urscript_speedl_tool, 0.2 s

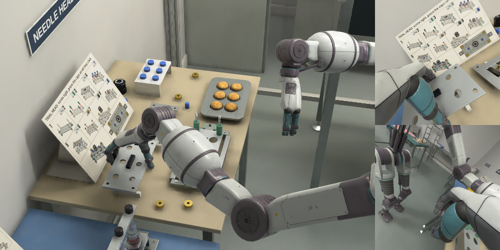R 316 1168 1395, -2 100 1, -18 1 -98, 36, tips 21 30 153, 34 86 154, 9 86 154. L -223 1266 1337, -1 100 -1, 97 0 -25, 112, tips 21 9 153, 29 -124 155, 6 -123 155. Base. Camera 1349, -2 64 77, 100 3 0

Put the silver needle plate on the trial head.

speedl(in_tool([0.000, 0.000, 0.000, 0.00, 0.00, 0.00]), a=5) # right
rq_move(178) # right
set_thumb([0.000, 0.000, 0.000]) # right
set_index([0.000, 0.000, 0.000]) # right
set_middle([0.000, 0.000, 0.000]) # right
speedl(in_tool([0.000, 0.000, 0.000, 0.00, 0.00, 0.00]), a=5) # left
rq_move(47) # left
set_thumb([0.000, 0.000, 0.000]) # left
set_index([0.000, 0.000, 0.000]) # left
set_middle([0.000, 0.000, 0.000]) # left
set_base([0.000, 0.000, 0.00])
